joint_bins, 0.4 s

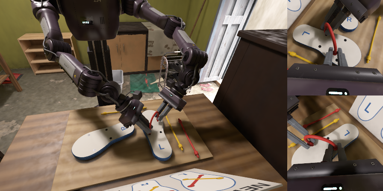R joints 54 -8 -38 37 -40 -26 23, 690 149 63, 41 60 -69, 83 -56 1, 13. L joints 67 40 -73 53 -63 22 27, 641 210 65, 19 -63 -75, -96 -29 0, 13. Torso joints 730. Camera 1031 9 511, -75 25 -61, 29 96 3

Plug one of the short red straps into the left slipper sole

129 125 127 117 132 134 123 0 128 127 128 127 128 129 127 0 128
